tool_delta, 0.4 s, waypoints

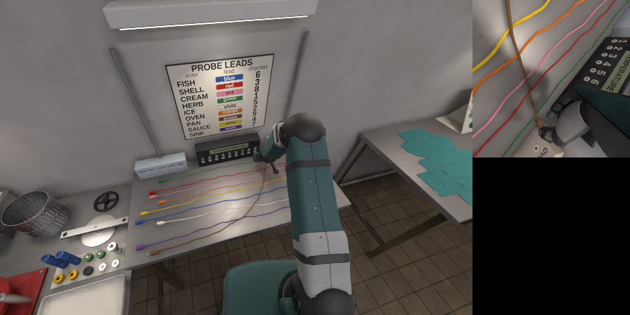R 164 757 691, 56 53 64, -81 50 29, 11, tips 15 29 124, 15 65 126, 6 44 74. Base. Head 0 48. Camera 1661, 0 74 67, 100 0 0

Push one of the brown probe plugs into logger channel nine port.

R506499498500510532499t500501500i500500500m500500500 E500499
